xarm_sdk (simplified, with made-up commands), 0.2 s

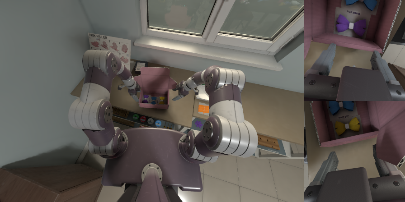R 436 -149 113, 7 44 -89, 100 -7 4, 78. L 430 133 86, -1 -22 -98, -100 4 0, 79. Base. Camera 5 2 761, 49 3 -87, 5 -100 0
right.set_servo_cartesian([436.4, -149.3, 112.8, 177.2, -26.6, 87.0])
right.set_gripper_position(703)
left.set_servo_cartesian([430.2, 133.0, 86.5, -179.9, -12.6, -92.1])
left.set_gripper_position(711)
base.move(0.0, 0.0, 0.0)

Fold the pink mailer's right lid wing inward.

right.set_servo_cartesian([422.7, -115.9, 112.8, 171.2, -20.6, 88.4])
right.set_gripper_position(704)
left.set_servo_cartesian([429.3, 131.1, 77.1, -179.5, -12.1, -92.8])
left.set_gripper_position(710)
base.move(0.1, 0.0, 0.0)
